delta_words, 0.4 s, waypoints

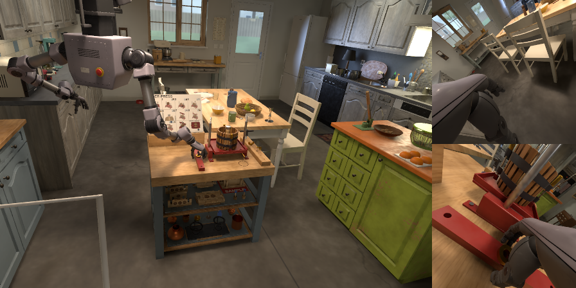R -61 890 1617, -1 100 0, 98 1 21, 58, tips 15 10 124, 24 83 125, 5 83 126, -11 40 66, -27 38 60. L -984 702 1896, 0 100 0, -26 0 -97, 96, tips 15 12 123, 26 -105 124, 5 -106 125, -16 -106 122, -40 -102 103. Base. Camera 1653, 3 43 90, 100 -7 0

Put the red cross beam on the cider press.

R right 0 close 16t501508500i500491500m500490500r500500500l500500499 L right 0 B500500500
